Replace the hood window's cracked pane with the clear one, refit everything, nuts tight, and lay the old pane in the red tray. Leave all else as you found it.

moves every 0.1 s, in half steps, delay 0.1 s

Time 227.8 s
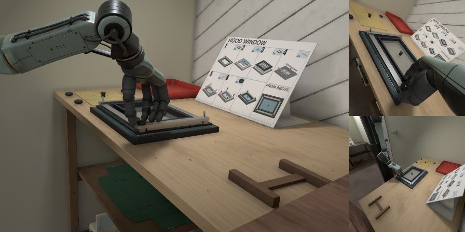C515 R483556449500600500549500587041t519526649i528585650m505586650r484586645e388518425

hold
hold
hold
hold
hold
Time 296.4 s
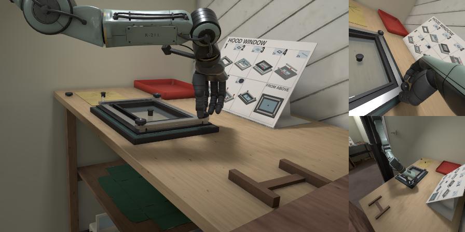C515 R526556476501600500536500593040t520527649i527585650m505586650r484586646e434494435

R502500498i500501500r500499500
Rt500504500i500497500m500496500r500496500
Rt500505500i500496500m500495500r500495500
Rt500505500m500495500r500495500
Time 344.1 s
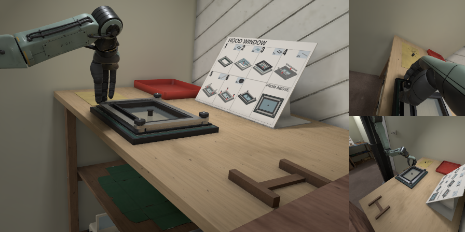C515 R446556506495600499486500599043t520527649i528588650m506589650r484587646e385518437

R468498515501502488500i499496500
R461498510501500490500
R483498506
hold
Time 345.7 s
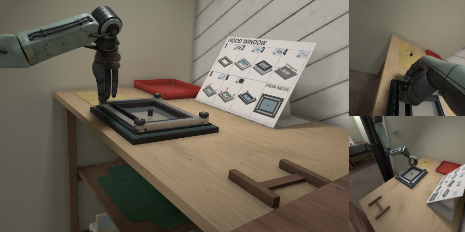C515 R448556512497600499486500599040t520527649i527585650m505585650r484586646e389517440

R449500505
R423498486
R422498474t506507500
R454500461
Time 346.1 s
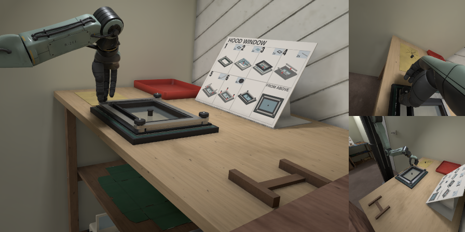C515 R440556512495600499486500599044t518523649i527585650m505585650r484586646e383519437

R491502455t500501500
R535502473
R569500497
R585500513
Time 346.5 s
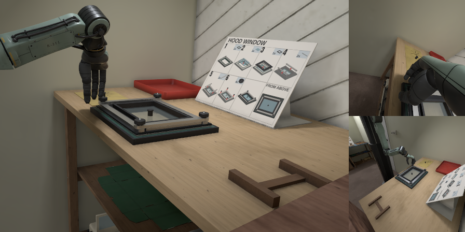C515 R437556504495600500486499599040t520527649i527585650m505585650r484590646e377520433

R582502521
R549500533
R506498543i500497499
R459498532
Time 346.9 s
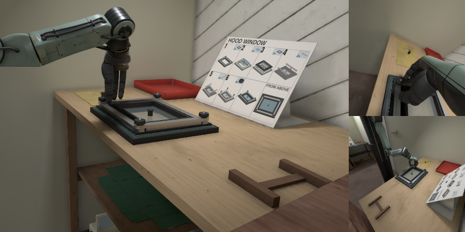C515 R452556510494600499486500599040t520527649i527586650m505585650r484586646e391517441

R431500509
R425500488i500501500
R430500475t506507499
R458500461
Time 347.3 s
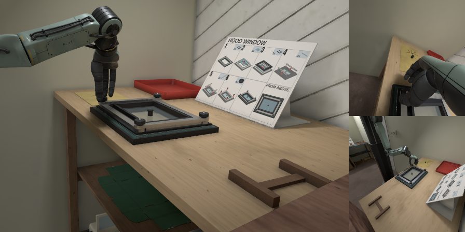C515 R440556512495600499486500599043t518523649i527585650m505585650r484586646e382519437

R489502455t501501500
R533502473
R571500497t499500500
R587500513
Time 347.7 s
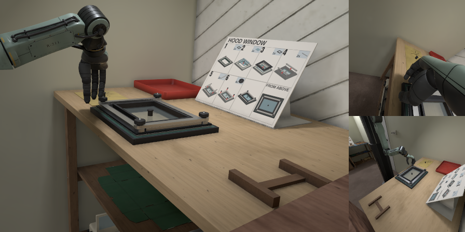C515 R439555505495600500486499599040t520527649i527586650m505586650r484590646e381519434

R582502521
R547500533
R504498543i500497500
R459498532
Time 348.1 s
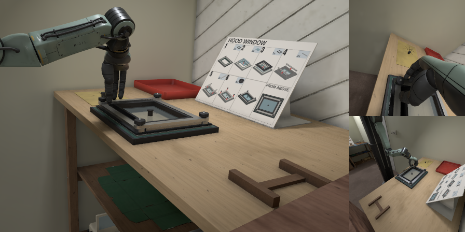C515 R452556509494600499486500599040t519527648i527586650m505586650r484586646e390517440

R433500509
R425500488
R428502475t507507500
R456500461
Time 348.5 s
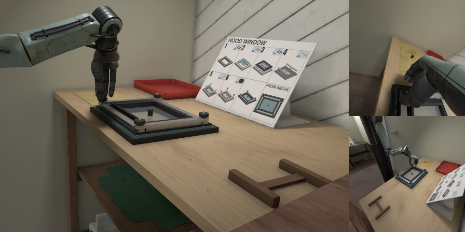C515 R440556512495600499486500599043t517524648i527585650m505585650r484586646e382519437

R491500455t501501500
R535502473
R570502499
R587502513
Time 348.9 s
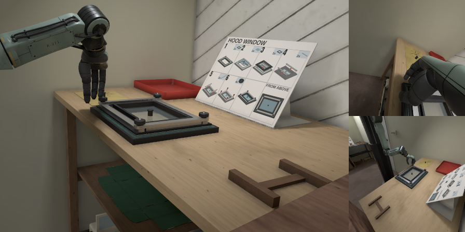C515 R437555504496600500486499599039t520527648i527585650m505585650r484589646e377520433

R579502516
R522500516499502494500
R468500515501502488500
R461500510
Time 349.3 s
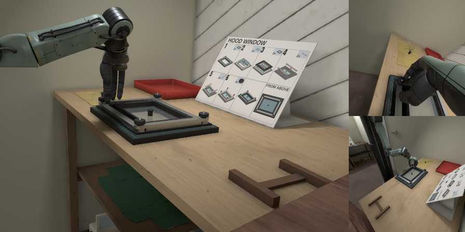C515 R449556508497600499486500599040t520527648i527586650m505585650r484586646e384518437

R483498506500500496500
hold
hold
hold
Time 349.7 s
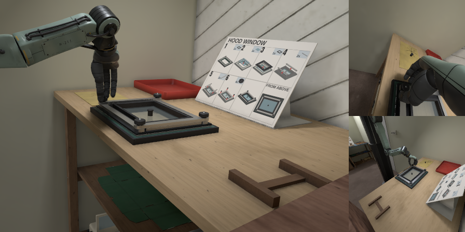C515 R445556509500600500487500599039t520527648i527585650m505585650r484586646e383519436

hold
Rt500502500i500496500m500497500r500496500
Rt500504500i500494500m500496500r500495500
Rm500496500r500495500
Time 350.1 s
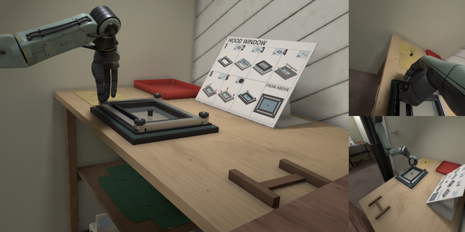C515 R445556509500600500487500599038t520527648i527585650m505585650r484585645e383519436

Rt500504500i500494500m500496500r500495500
Rt500503500i500494500m500496500r500495500
Rt500503500i500494500m500496500r500495500
Rt500504500i500494500m500496500r500495500
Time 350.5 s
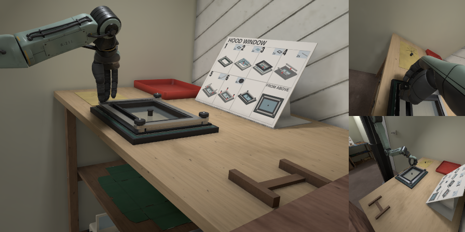C515 R445556509500600500487500599026t520532648i527576650m505579650r484578646e383519436

Rt500499500i500499499m500496500r500495500
Rm500496500r500495500
Ri500500499m500496500r500495500
Rt500504500i500498500m499500500r500497500
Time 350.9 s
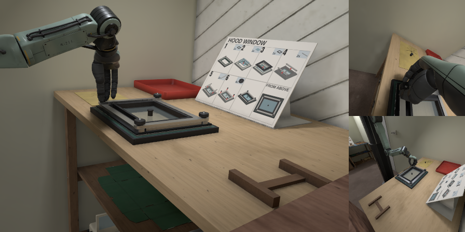C515 R445556509500600500487500599024t520532649i528575650m505575650r484572646e383519436

Rt501513498i499493499m500498499r500499500
Rt501517496i499491497m500497498
Rt501515496
R500500500500508500500t501515496i500490497m500494498r500498500
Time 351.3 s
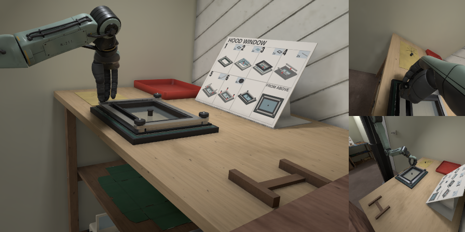C515 R445556509500600500487500599021t520535649i527574650m505574650r484569646e383519436

R500500502500524500500
R500500502500536500500t502516496i500489497
R502500500500538500500t503518495
R502500500500538500500t503515496i499491498
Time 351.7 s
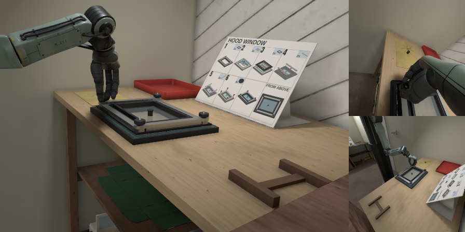C515 R445556509500600499506501600020t518535648i528572650m505575650r484568646e377520434

R502500500500538498500t504516496
R502500500500538498500t505518495i498490497m501492497
R502502500500538498500t505521494i499489496
R502502500500538498500t505521494i499488496m501491497
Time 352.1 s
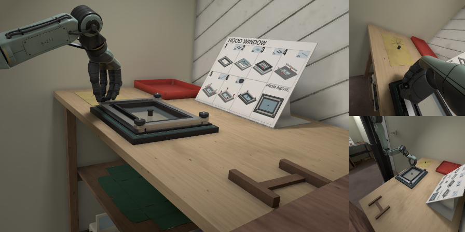C515 R445556510500600499534501594019t518535648i528572650m505575650r484567646e371520430

R502502498500538500500
R504500498500538500500
R502502498500538500500
R502502498500538498500
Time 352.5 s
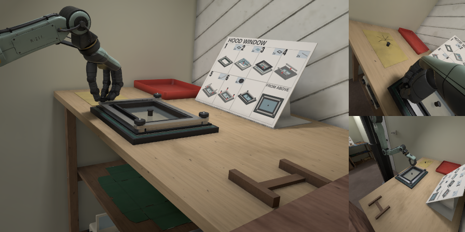C515 R445556510500600500557500582019t518536648i528571650m505575650r484567646e369520428

R502502496500538498500
R504502496500534500500
R504502496498524500500
R502502496498516500500
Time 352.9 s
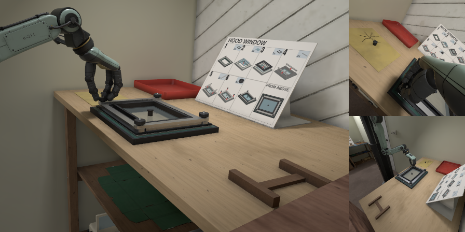C515 R445556510500600501577499564019t518536648i528571650m505576651r484567646e367520427

R502502496500514500500t507521494m500490496
R503502494500512500500
R503502494498512500500
R503502494498514500500
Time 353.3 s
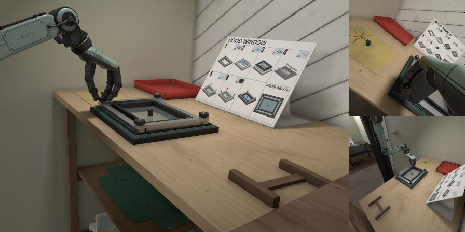C515 R445556510501600501583499556019t517536648i529571650m505575651r484567646e367520427

R503502494498514502500
R503502494498514502500
R503502494500514500500t508520494i498489496
R503502494500514500500
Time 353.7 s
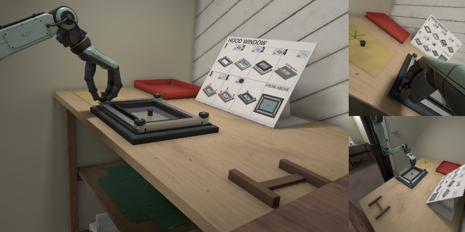C515 R445556510500600500589500546018t517536648i529571650m504575651r484567646e367520427

R503502494498516500500
R503502494498522500500
R503502494498530502500t509521494
R503502492498536502500t503518494m501489495
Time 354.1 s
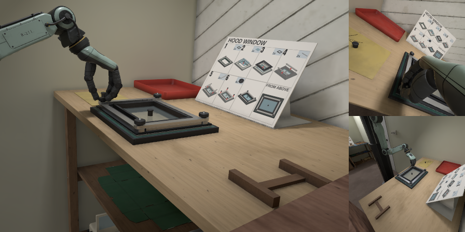C515 R445556511501600501593499537016t522538648i528570650m504575651r484567646e368520428

R501502492498540500500
R501502490498540500500t499516495m501488495
R499502488498540502500t496512496m501487494
R499502486498540502500
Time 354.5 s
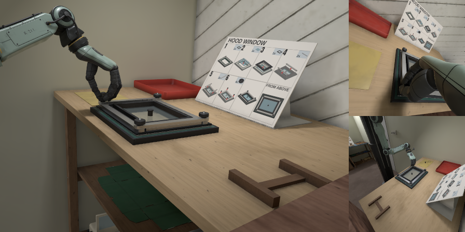C515 R446556511501600501600499509011t526542647i527567649m505576651r484567646e371520433

R499502486496540502500i499495498m501486494
R497504486496540502500t498515496i499495498m501484494r500499500
R495504485496540502500
R495506485496540502500
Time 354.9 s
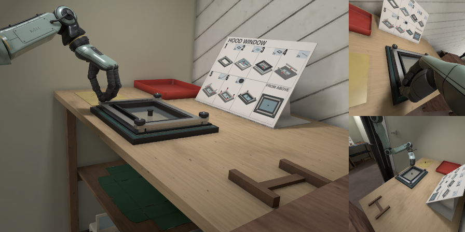C515 R446555511501600502598499480010t524542647i527564648m505576651r484567646e374519439

R493508485496540504500t497514495i500494498m500488496r500499500
R493508485496530504500
R491510487496514504500
R491510487
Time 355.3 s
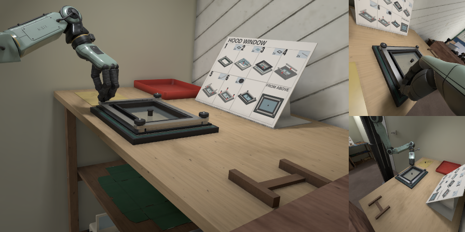C515 R447555511502600501589499455005t524546647i528563647m505576651r484566646e377518446

hold
hold
R498498498500500500500
hold
Rt498514495i499495498m500488495r500498500
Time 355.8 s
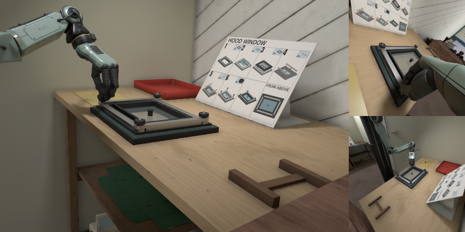C515 R447554511502600502589499454004t523546646i527561647m505575651r484566646e377518447

Rm500488496
R500500500500500500500
hold
Rt499515495i500495499r500499500
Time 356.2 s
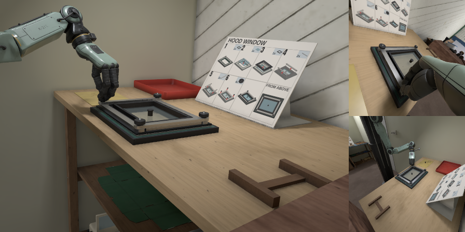C515 R447554512503600502589498454003t522546647i527561647m504574651r484564646e377518447

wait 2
R500500500500500500500t499516494i500494498m501488496r500499500
hold
Ri500495498m501488496r500499500
Rt499513495i500497498m501489496
